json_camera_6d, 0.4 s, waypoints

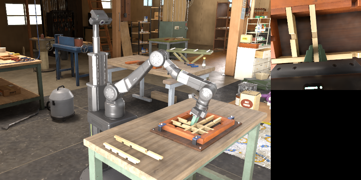R 345 200 1577, -24 84 49, 70 -19 69, 13. Base. Camera 670, 1 -96 -28
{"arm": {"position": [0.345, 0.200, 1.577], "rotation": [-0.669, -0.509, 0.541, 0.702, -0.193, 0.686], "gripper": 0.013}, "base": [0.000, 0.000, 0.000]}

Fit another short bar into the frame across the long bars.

{"arm": {"position": [0.346, 0.200, 1.577], "rotation": [-0.670, -0.507, 0.542, 0.702, -0.194, 0.686], "gripper": 0.036}, "base": [0.000, 0.000, 0.001]}
